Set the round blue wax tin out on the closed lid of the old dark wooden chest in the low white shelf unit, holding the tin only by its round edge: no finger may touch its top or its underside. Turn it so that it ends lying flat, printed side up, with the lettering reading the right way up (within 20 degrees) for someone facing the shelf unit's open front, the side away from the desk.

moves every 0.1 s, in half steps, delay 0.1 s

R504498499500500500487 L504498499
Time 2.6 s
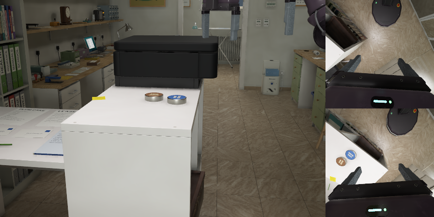C516 R541525528500600500559500419110e607459567 L581517452500600500559500420110e670452444

R501502504499494498500
R493506514497486497500e498496489
R484512521495478494500e494496487 L503500500
R479516528492470494500e484500487
R478520532491466492500
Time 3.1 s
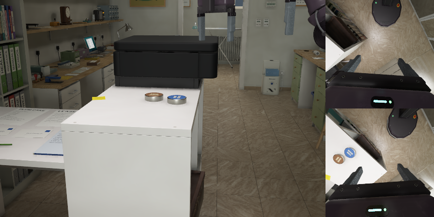C516 R539527532504600497569495428097e607458566 L581517452500600500559500419110e670452444

R476522534491466492500
R476522534490464495500
R476520534490464495500
R478520532489466493500
R478522532488466495500
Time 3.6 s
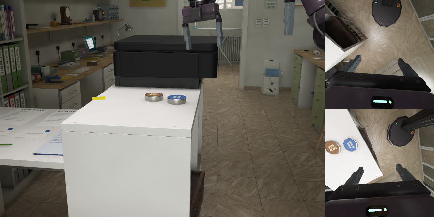C516 R531533541513599490588484456097e601459562 L581517452500600500559500419110e670452444

R478522532486466496500
R478522532486466496500e456520477
R479524534486466496500e452524475
R479526534485466497500e454526474
R479524531485466497500e458526475
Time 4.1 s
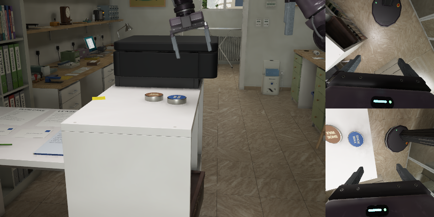C516 R524540551523596483596475489097e591463556 L581517452500600500559500419110e670452444

R481524530485466497500e458530478
R481524530483466499500
R479526531482468500500
R479528531482468500500
R481530530482468500500
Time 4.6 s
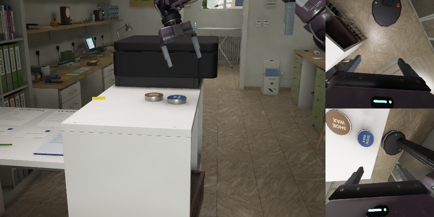C516 R517548559532592476593474525097e581471552 L581517452500600500559500420110e670452444

R482530528482468500500
R482532526480470501500
R484534524480470501500
R485536523479470503500
R488538520479470503500
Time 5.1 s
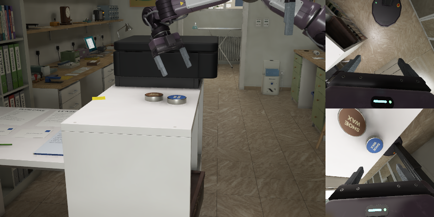C516 R511557567540586470581482556097e572484555 L581517452500600500559500419110e670452444

R494540518479470503500
R498540513479474503500
R502536506481478503500
R507526502484482503500
R509518498489488502500
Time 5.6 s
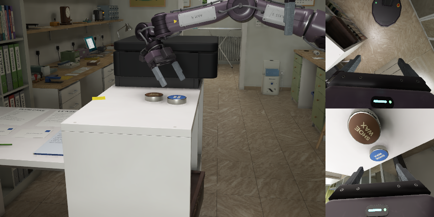C516 R509568571547581465564496577097e566501560 L581517452500600500559500419110e670452444

R509510498494494502500
hold
hold
hold
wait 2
R510496497
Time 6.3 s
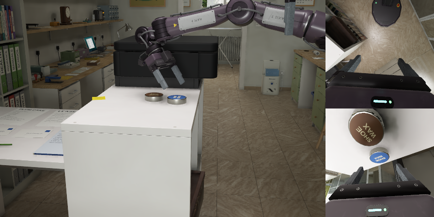C516 R509571571548580464561500580097e566504561 L581517452500600500559500419110e670452444

R512494495
hold
hold
hold
R510520494500498500500
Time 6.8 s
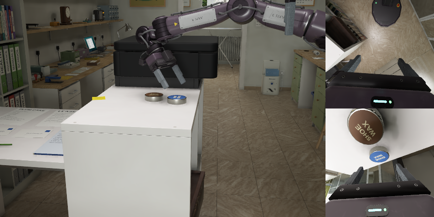C516 R510570570548580464561500579097e567502561 L581517452500600500559500420110e670452444

R516542491
R518548493
R515544493498500501460
R513536494498500501460
R512522495500500500460
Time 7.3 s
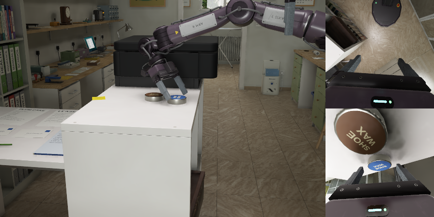C516 R512581569548579463560500580097e566504562 L581517452500600500559500419110e670452444

R507508496
R506500498
R504498499501500502471
hold
hold
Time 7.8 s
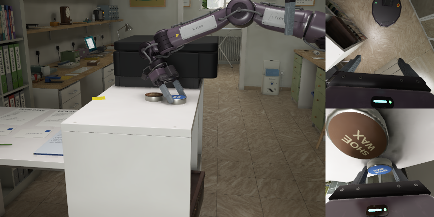C516 R512584568548580464560500580070e566505562 L581517452500600500559500419110e670452444

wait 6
R506498500
hold
hold
hold
R506478500
R506460500
R506452498
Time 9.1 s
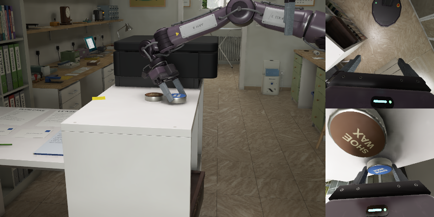C516 R512581569548580464560500580070e566504562 L581517452500600500559500419110e670452444

R506458498
R506474498
hold
hold
R504498499
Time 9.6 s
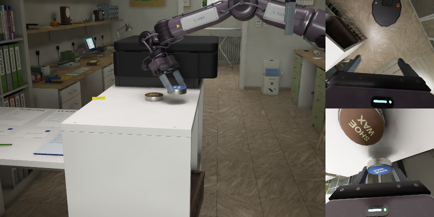C516 R512575569548580464560500580070e567499562 L581517452500600500559500420110e670452444

R507498496
R528496487498504501500
R549494477498510501500
R562494474500522500500
R564496474502532499500
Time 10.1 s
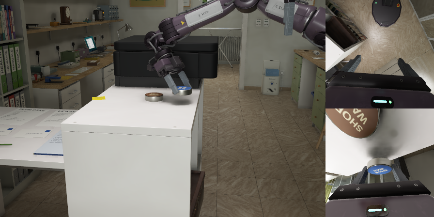C516 R519575565546580461565501576070e571492563 L581517452500600500559500419110e670452444

R557500475500536500500
R549502477500536500500
R547502478500536500500
R546502477500536500500
R546504477500534500500e567508566
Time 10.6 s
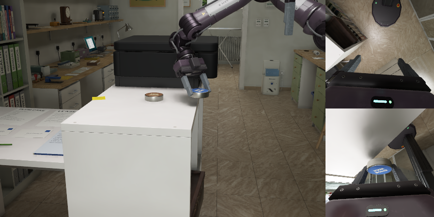C516 R533576559529580448587500549070e588482580 L581517452500600500559500419110e670452444

R544506478500534500500e568512558
R543510476500534500500
R541514478500536500500
R538520480500536500500
R537526482500536500500
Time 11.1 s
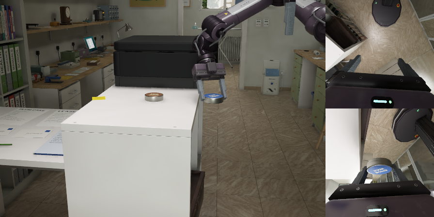C516 R544580553511580441598500517070e608486596 L582517452500600500559500420110e670452444

R533534483500536500500
R525538486500536503500
R521540490501536502500
R516542494500536500500
R511546498500536500500
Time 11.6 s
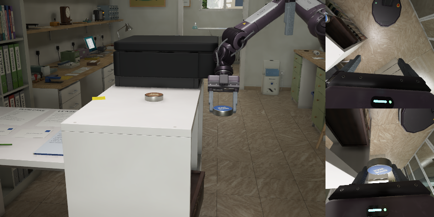C516 R551591549490580441598500483070e623491603 L581517452500600500559500420110e670452444

R508548501500536500500
R507548502500536500500
R504548502500536500500
R503546503501536502500
R501546507501536502500
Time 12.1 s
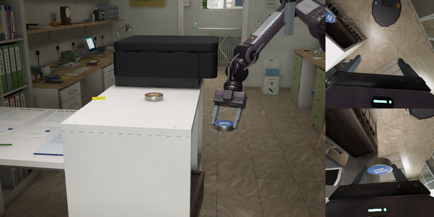C516 R552605549470580448587500450070e626496605 L581517452500600500559500419110e670452444

R499548508500536500500
R498548507500536500500
R498546507501536502500
R498546510500536503500
R498546510498536501500
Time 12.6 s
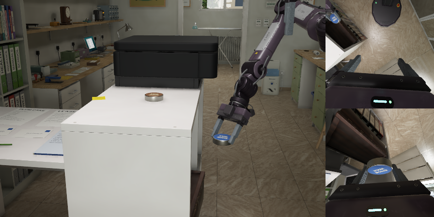C516 R551618551454580462564500423070e622503607 L581517452500600500559500419110e670452444

R496546511500536500500
R495546512500536500500
R492546512500536500500
R490544513501536502500e438530482
R489544515501536502500e428528475
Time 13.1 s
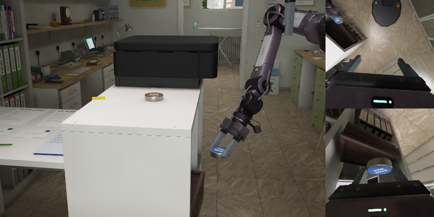C516 R548632555443580480534500406070e612512606 L581517452500600500559500419110e670452444

R489544515500536500500e431526472
R485542513500536500500e438530471
R482540516500538500500
R477538517500538500500
R476536518500536500500
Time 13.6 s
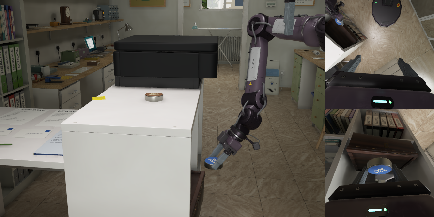C516 R543644559440580501499500400070e595520599 L581517452500600500559500419110e670452444

R472532519500536500500
R466526519500536500500
R463524518500536500500
R450528522502534499500
R436534526502530499500
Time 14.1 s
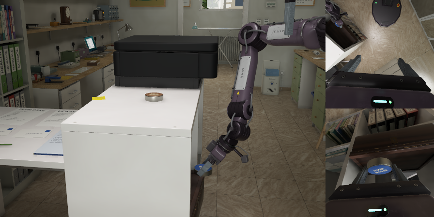C516 R533653565443580521466500406070e585528591 L581517452500600500559500419110e670452444

R434536525500520500500
R445538518
R464536513
R480530507
R494516502
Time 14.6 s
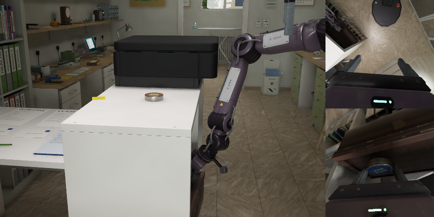C516 R518664570447580528455501411070e577538580 L581517452500600500559500419110e670452444

hold
hold
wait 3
R500498500
hold
hold
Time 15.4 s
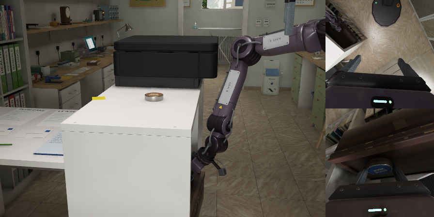C516 R517666570446580527455500411070e576540579 L581517452500600500559500420110e670452444

R501496502
hold
hold
R502498499
R502502499
R504506499
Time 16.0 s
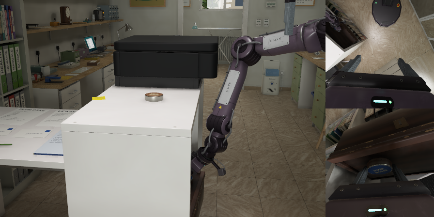C516 R517666570446580527455500411070e576540579 L581517452500600500559500419110e670452444

R504506499
R503504500
R502504499
R503508500
R503498500
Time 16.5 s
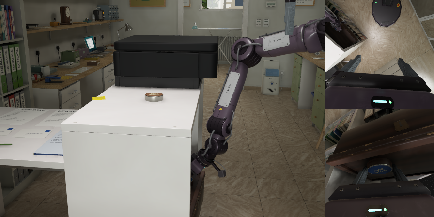C516 R517667570446580527455500411070e576541578 L582517452500600500559500419110e670452444

hold
R500498500
hold
hold
hold
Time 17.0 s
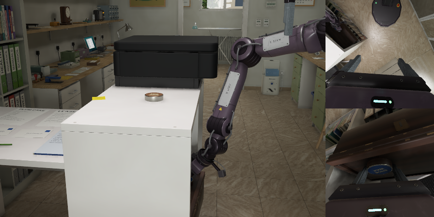C516 R517667570446580527455500411070e576541578 L581517452500600500559500419110e670452444

R503498500500500500527
hold
hold
hold
hold
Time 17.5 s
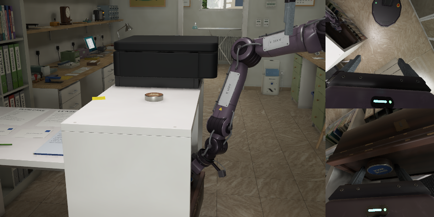C516 R517667570446580527455500411093e576541578 L581517452500600500559500419110e670452444

hold
R506492498
R516476491
R534460487
R562452484
